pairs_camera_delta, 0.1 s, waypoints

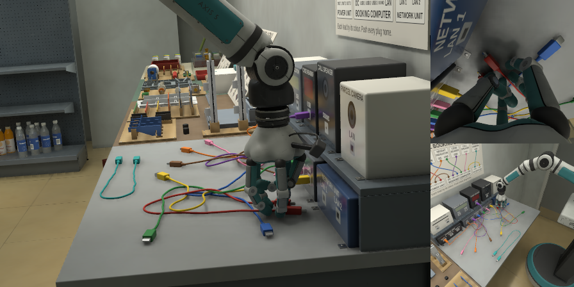R 112 111 1069, 8 97 22, -98 3 21, 29, tips 0 28 99, 21 -7 147, 12 16 147, -12 17 146, -21 -7 146. Base. Camera 379, -7 -97 -23

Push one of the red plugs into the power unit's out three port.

position x=+4 y=+0 z=+1 rotation rx=-0.4 ry=-0.5 rz=-0.1 thumb thumb_x=+0 thumb_y=+0 thumb_z=+0 index index_x=+0 index_y=+0 index_z=+0 middle middle_x=+0 middle_y=+1 middle_z=+0 ring ring_x=-1 ring_y=+0 ring_z=+1 little little_x=-1 little_y=-1 little_z=+1 | base forward=+0 left=-1 turn_left=+0.0
